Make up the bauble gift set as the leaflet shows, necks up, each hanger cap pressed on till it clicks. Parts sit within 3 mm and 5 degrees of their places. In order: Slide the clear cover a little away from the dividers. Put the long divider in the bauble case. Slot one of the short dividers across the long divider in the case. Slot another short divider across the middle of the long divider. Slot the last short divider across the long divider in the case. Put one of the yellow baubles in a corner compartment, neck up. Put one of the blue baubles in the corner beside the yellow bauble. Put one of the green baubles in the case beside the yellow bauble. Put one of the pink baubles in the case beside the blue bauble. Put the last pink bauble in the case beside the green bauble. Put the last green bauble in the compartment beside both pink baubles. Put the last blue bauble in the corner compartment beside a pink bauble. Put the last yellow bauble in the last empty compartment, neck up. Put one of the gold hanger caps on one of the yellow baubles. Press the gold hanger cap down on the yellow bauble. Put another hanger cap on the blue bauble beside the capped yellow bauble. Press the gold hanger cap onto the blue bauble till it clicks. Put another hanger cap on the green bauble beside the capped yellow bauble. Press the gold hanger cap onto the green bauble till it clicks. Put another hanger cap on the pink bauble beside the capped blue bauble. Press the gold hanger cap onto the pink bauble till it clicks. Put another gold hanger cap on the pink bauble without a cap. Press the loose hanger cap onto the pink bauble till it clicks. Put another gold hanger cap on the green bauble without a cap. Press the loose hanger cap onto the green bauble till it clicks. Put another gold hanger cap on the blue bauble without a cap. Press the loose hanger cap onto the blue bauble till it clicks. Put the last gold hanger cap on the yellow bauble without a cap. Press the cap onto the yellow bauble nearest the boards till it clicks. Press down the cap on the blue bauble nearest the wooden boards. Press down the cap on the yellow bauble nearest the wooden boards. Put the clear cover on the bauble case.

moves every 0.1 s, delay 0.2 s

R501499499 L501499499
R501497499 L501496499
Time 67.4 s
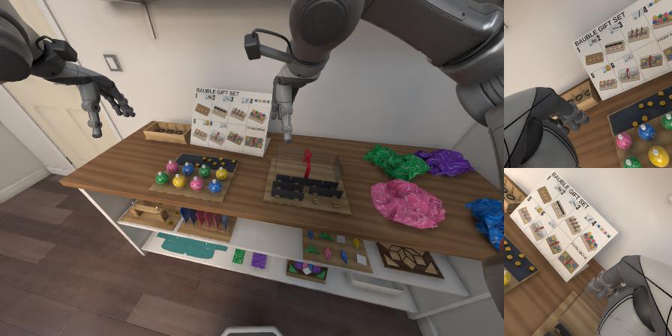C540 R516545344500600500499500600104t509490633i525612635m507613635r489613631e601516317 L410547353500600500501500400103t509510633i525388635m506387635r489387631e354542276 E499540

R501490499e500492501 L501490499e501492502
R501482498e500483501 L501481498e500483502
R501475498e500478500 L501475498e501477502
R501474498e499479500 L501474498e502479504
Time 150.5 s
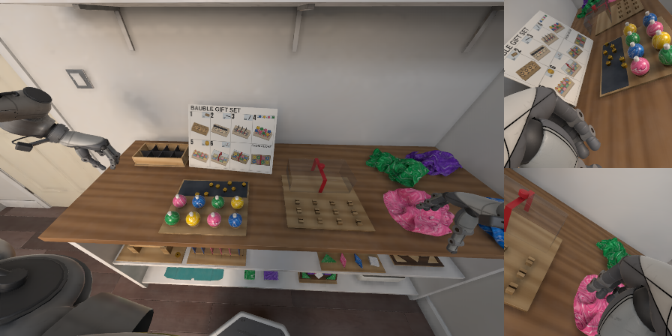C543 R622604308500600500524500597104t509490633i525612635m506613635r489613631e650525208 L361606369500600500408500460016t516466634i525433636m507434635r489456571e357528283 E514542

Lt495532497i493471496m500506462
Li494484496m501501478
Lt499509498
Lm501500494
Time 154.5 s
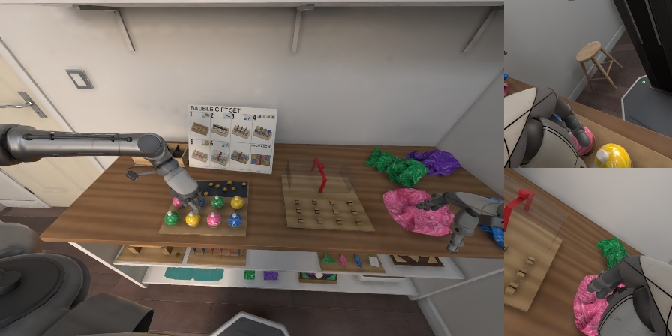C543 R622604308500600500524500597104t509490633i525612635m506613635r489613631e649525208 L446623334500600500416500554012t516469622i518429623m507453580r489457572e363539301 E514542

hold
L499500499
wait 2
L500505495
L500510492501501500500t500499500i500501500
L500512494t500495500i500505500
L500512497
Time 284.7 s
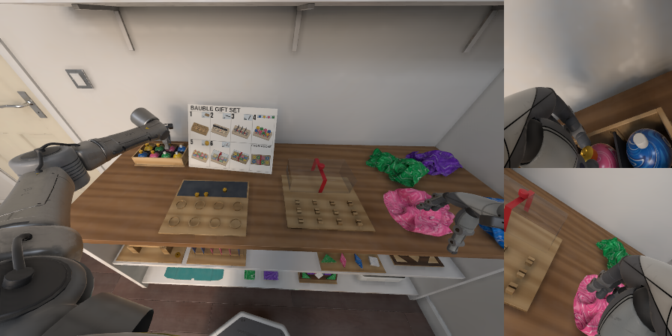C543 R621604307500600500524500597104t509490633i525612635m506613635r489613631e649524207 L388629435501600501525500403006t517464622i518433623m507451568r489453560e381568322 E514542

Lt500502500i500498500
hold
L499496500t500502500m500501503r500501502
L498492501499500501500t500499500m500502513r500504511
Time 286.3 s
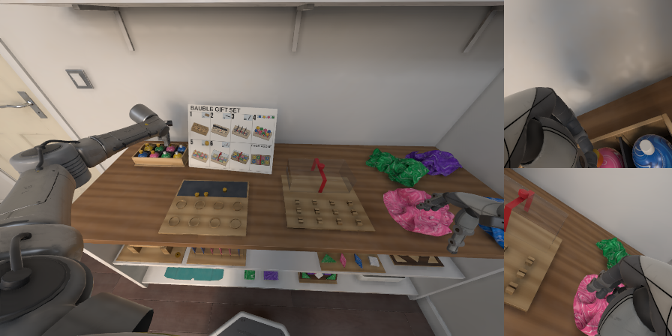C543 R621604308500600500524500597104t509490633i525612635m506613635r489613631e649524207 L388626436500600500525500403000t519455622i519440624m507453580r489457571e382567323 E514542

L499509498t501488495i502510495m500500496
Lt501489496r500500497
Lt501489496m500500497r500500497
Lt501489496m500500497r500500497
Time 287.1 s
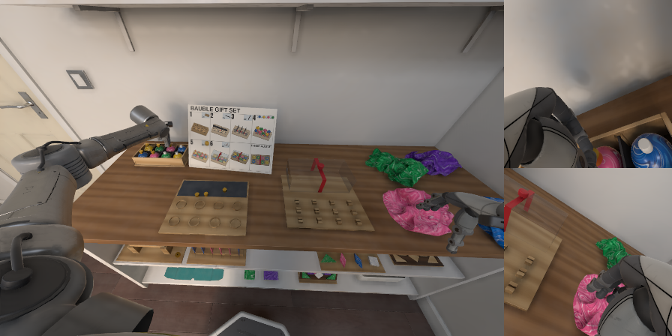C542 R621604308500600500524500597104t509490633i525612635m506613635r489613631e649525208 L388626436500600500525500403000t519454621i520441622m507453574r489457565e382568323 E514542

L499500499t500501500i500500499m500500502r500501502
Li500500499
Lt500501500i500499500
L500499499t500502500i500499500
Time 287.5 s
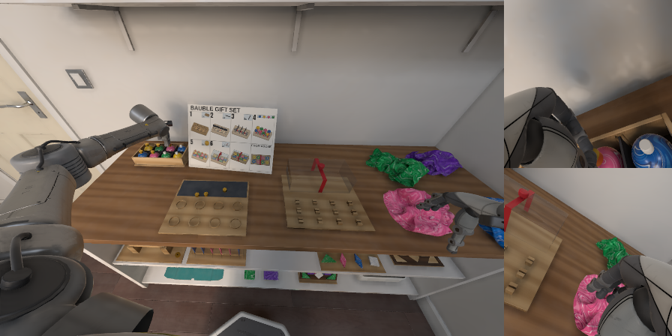C543 R622604308500600500524500597104t509490633i525612635m506613635r489613631e649524207 L388626435500600500525500403000t519454621i519440622m507453574r489457565e382567323 E514542

L500498499t500503500i500498500
L500492499t498508500i499493500m500500501r500500501
L501483498500502500500t498514500i499490501m500500502r500500503
L507479490500508500500t498514500i499489501r500500505
L515479479500514500500t499509501i499494501m499500504
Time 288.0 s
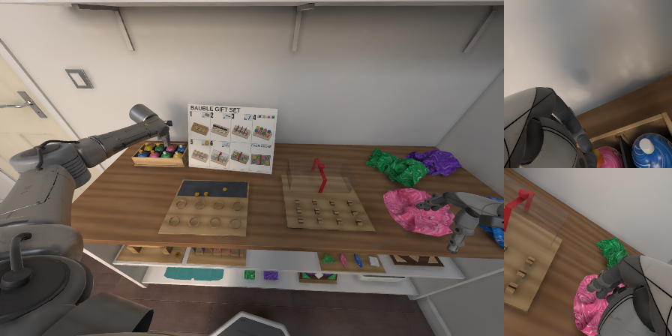C543 R622604307500600500524500597104t509490633i525612635m506613635r489613631e649524207 L388625435500600500525500403000t518458621i519437622m507453575r489457565e381567322 E514542

L522486469500518500500m499500504r500499503e476484477
L529494461500519500500e475484474
L533502456500519499500r500500501
L534506455499519499500
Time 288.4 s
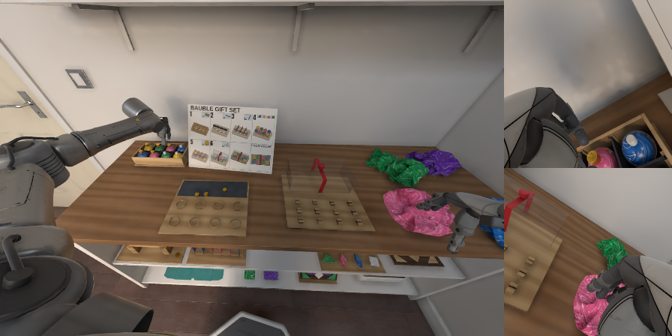C543 R621604307500600500524500597104t509490633i525612635m506613635r489613631e649524207 L394617428499600500508500400014t516471622i518427623m507453579r489457570e374561316 E514542

L534508455499518499500
L534509455499518499500
L535509456499518499500
L536509457498519499500
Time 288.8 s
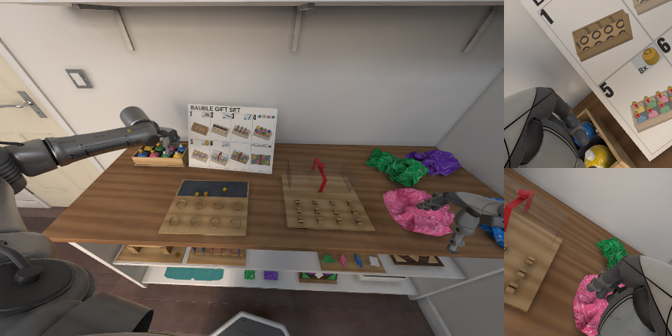C543 R622603308500600500524500597104t509490633i525612635m506613635r489613631e649524207 L408619410499600501480501402014t516471622i518427623m506453580r489457571e364556305 E514542

L539509460498519499500
L542510463499519499500
L545511467499519499500
L546511470499518499500
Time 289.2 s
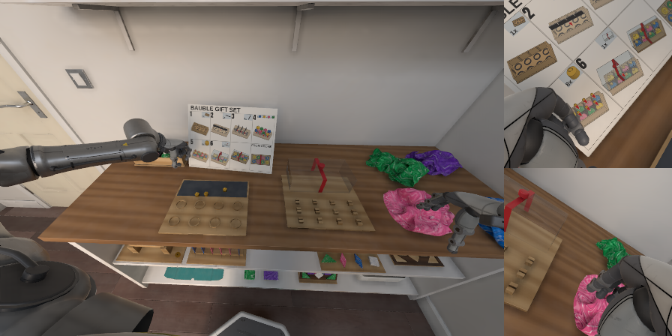C543 R622603308500600500524500597104t509490633i525612635m506613635r489613631e649524208 L426623390499600501451500413014t516471622i518427623m506453580r489457571e361554299 E514542

L549511473499518499500
L550512476499518499500e513516518
L549512478499518499500e516516521
L547510481500517499500
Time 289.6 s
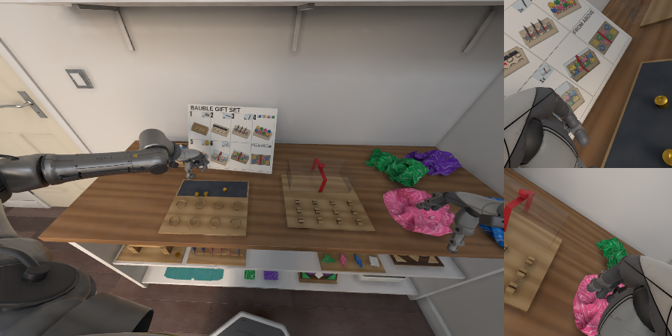C543 R622603308500600500524500597104t509490633i525612635m506613635r489613631e649524208 L444628379499600500432500427014t516471622i518427623m506453580r489457571e363559302 E514542

L538508484500513499500
L526505489500509500500
L514503493500505500500
hold
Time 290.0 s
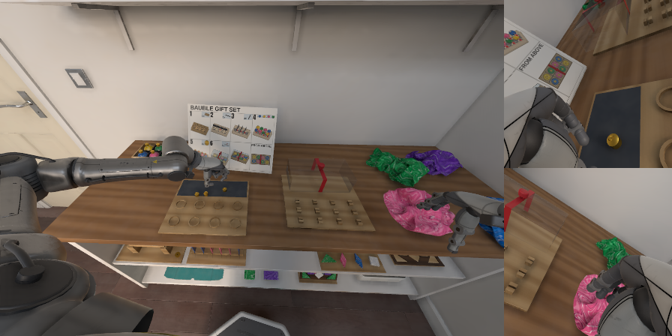C543 R621603308500600500524500597104t509490633i525612635m506613635r489613631e649524207 L463632371500600500416500445014t516471622i518427623m506453580r489457571e369566310 E514542

hold
hold
hold
hold
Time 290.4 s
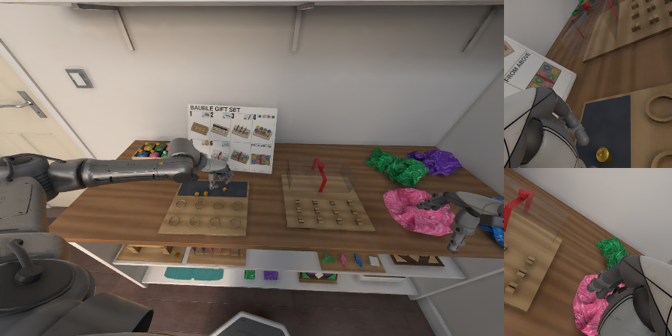C543 R621603308500600500524500597104t509490633i525612635m506613635r489613631e649524207 L467633370500600500414500449014t516471622i518427623m506453580r489457571e371567312 E514542

L499500500
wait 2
L504505496500501500500
L507510494t500498500i500501500
L505514495t501495500i500504500
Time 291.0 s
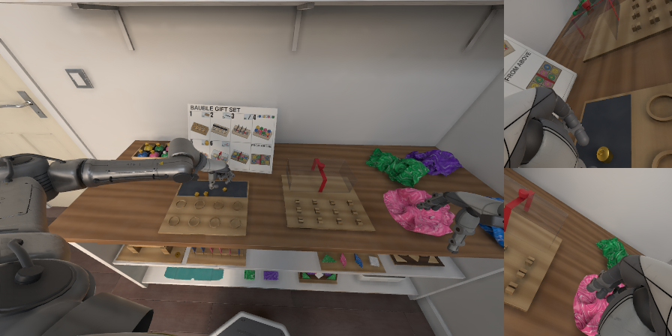C543 R621603308500600500524500597104t509490633i525612635m506613635r489613631e649524207 L467634370500600500414500449014t516471622i518427623m506453580r489457571e371567312 E514542

L502514498500500499500
L500509499t501495500i501505500
Lt501495500i501505500
Lt501495500
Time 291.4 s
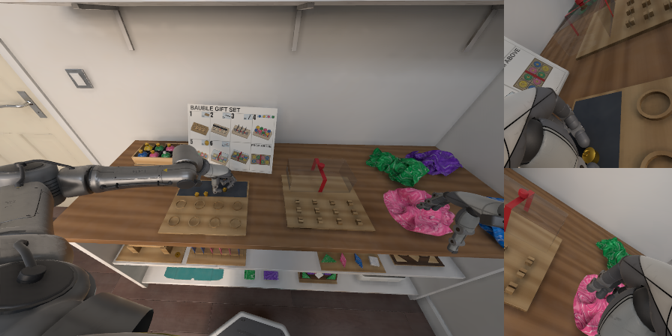C543 R621603308500600500524500597104t509490633i525612635m506613635r489613631e649524207 L469640368500600500414500450009t517467622i518430623m506453580r489457571e372572312 E514542

Lt501495500i500504500
L499499499t500498499i500502499
L499493499t500496498i500505498m500500498r500499498
L498485500500499500500t500493497i501508497m500500496r500500497
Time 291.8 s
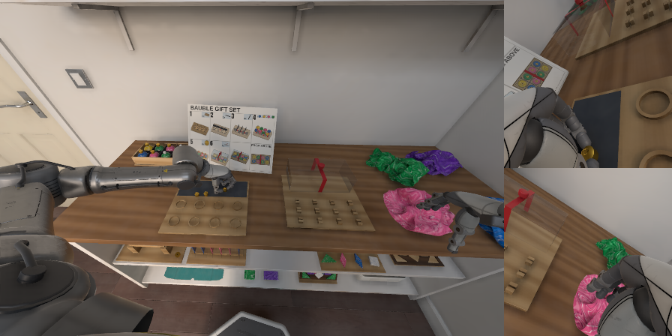C543 R621603308500600500524500597104t509490633i525612635m506613635r489613631e649524207 L469640369501600500414501450003t517463623i518432624m506453580r489457571e372572312 E514542

L489476506500497500500t500493498r500500497
L478472512500494500500t500493498m500500497r500500497
L468476519500493500500t500492498m500500497r500500497
L460483524500493500500t500492498m500500497r500500497
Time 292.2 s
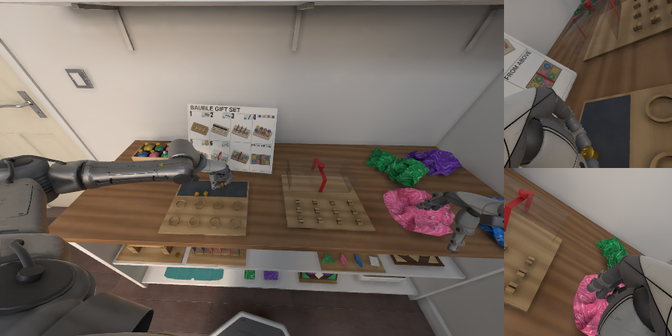C543 R621603308500600500524500597104t509490633i525612635m506613635r489613631e649524207 L464631371501600500416500445003t518463622i518434623m507453576r489457568e369565311 E514542

L456489527500493500500t500493498i501507497m500500497r500500497
L456492527500493500500t500493498m500500497r500499497
L456493527500493501500t500493497m500500497r500499497
L455494527500493501500t500493497m500500497r500499497
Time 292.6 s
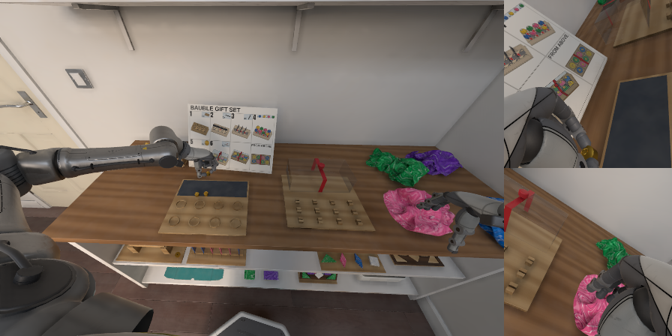C543 R622603308500600500524500597104t509490633i525612635m506613635r489613631e649524207 L449626381501600500422501438002t518462622i518434623m507453572r489456564e366558307 E514542

L456494527500493500500t500493497m500499498r500499498e499490499
L456494527501493500500t500493498m500499498
L456494526501493501500t500493498m500498499r500498499
L456495526500493501500t500493498
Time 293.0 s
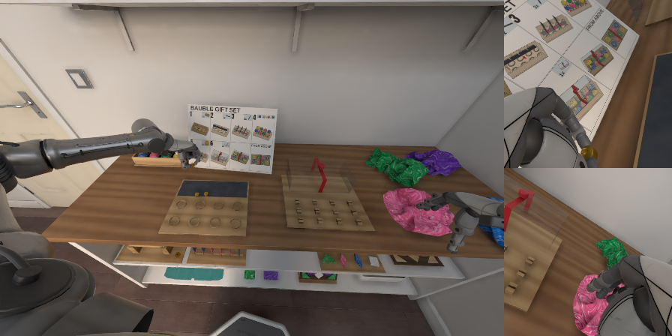C543 R622604308500600500524500597104t509490633i525612635m506613635r489613631e649525207 L430624393501600499428500430003t518462622i518434623m507453569r489455561e364554305 E514542

L456493527500493501500t500493498
L456493527500493501500t500493498
L455494526501493501500t500493498
L456495526501493501500t500493498
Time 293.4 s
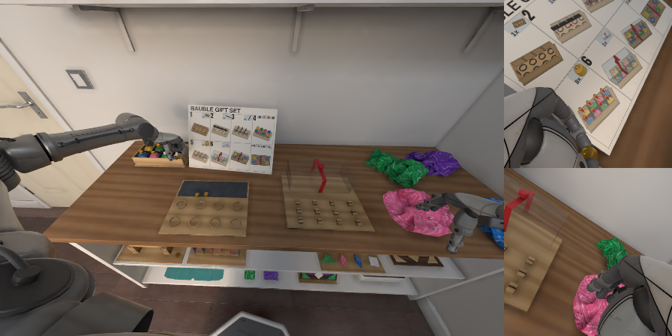C543 R622604308500600500524500597104t509490633i525612635m506613635r489613631e650525208 L411622405501600499436500423003t518462622i518434623m507451568r489453560e365554305 E514542

L458497525501493501500t500493498
L462499523500493501500t500493498
L472504517500494501500t500493498
L484506510501496501500t500493498
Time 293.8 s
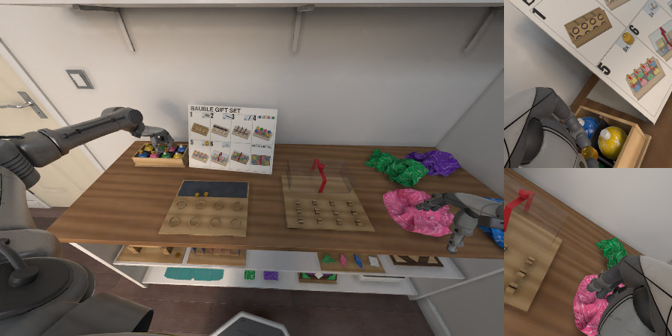C543 R622604308500600500524500597104t509490633i525612635m506613635r489613631e650525208 L392621416501600500444500417003t518462622i518434623m507451568r489453560e368557310 E514542

L494504504t500493498
L498500500t500493498
Lt500493498
Lt499493497
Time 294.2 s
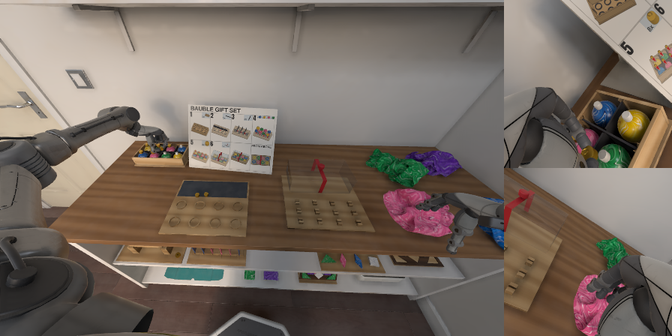C543 R622604307500600500524500597104t509490633i525612635m506613635r489613631e650525207 L385623420501600500448500415004t518462622i518434623m507451568r489453560e372560314 E514542

Lt499493497
Lt499493498
L501499498t499493498
L501498498t499493498
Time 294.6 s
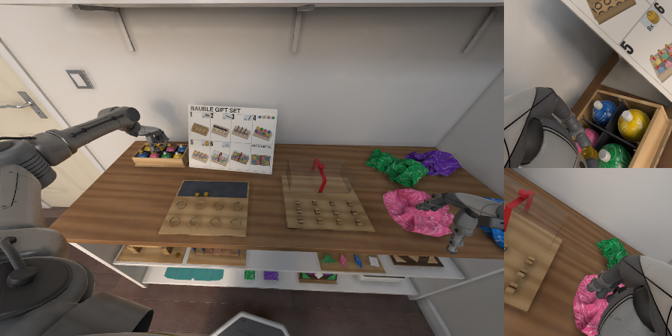C543 R622604307500600500524500597104t509490633i525612635m506613635r489613631e650525207 L385623420500600500448500415003t518462622i518434623m507451568r489453560e372560314 E514542

Lt499493498
Lt499493498
Lt499493498
Lt499493498
L503501499t499493498e502498502
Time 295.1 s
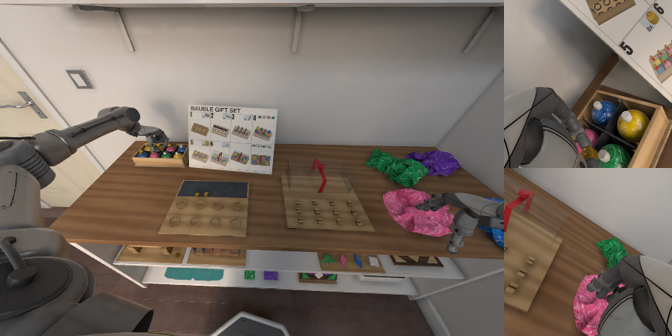C543 R622604307500600500524500597104t509490633i525612635m506613635r489613631e650525207 L386623420500600500448500415004t518462622i518434623m507451568r489453560e371560313 E514542

L507505499500499500500t499493497
L507507499t499493497
L504507499t499493497
L501507499t499493498
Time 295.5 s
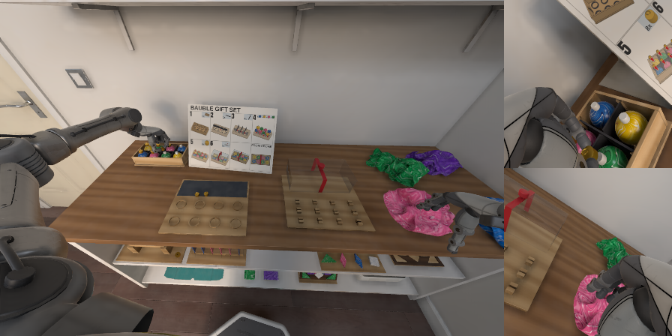C543 R622603307500600500524500597104t509490633i525612635m506613635r489613631e649524207 L387624420500600500449500414004t518462622i518434623m507451568r489453560e371558314 E514542

L500507498t499493498
L500506498t500496499i501504498
L500503499t500500499i500501500
Lt500501500i500499500
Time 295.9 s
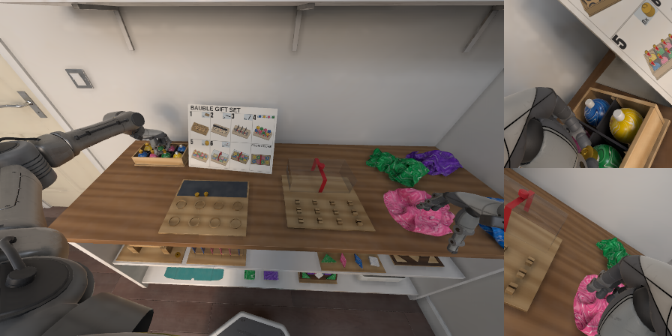C543 R622603307500600500524500597104t509490633i525612635m506613635r489613631e649524207 L388628420500600500449500414003t518462622i518434623m507451568r489453560e372560314 E514542

hold
Lt500501500i500499500
Li500499500
Lt500502500i500498500
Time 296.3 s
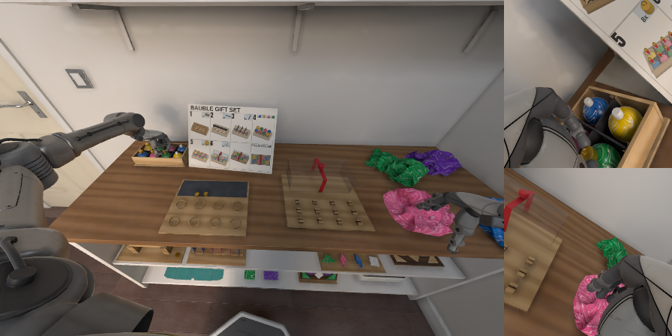C543 R622603307500600500524500597104t509490633i525612635m506613635r489613631e649524207 L388628420500600500449500414006t517464622i518432623m507451568r489453560e372561314 E514542

L501497499
L501494500t500502500i500499500m500501502r500501502
L501492500t500497500i500504500m500502512r500503511
L501492500t500496500r500503511
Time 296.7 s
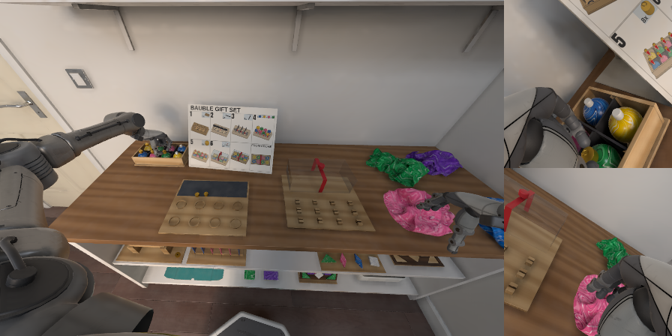C543 R622603307500600500524500597104t509490633i525612635m506613635r489613631e649524207 L388627421500600500449500414009t517466622i518430623m507451568r489453561e372560314 E514542

L500494499i501505500
Lt501496500i501505500
L500498499t501496500i501505500
Lt501496500i500505500
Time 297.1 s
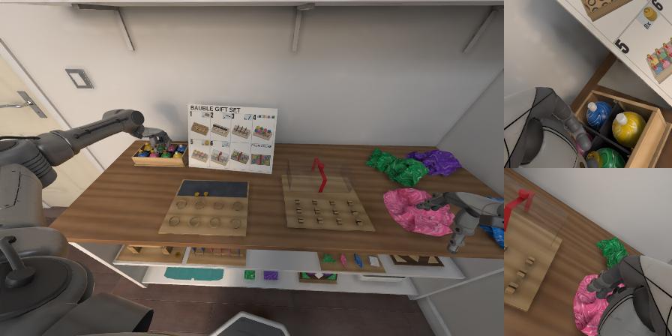C543 R622603307500600500524500597104t509490633i525612635m506613635r489613631e649524207 L388625421500600500449500414002t518463622i519435624m507453580r489456571e372560314 E514542

L500499499t501496500i500505500
L500501498t501496500i500505500
L500503498t501496500i500501500
L500506499t500497499i501504498r500500499
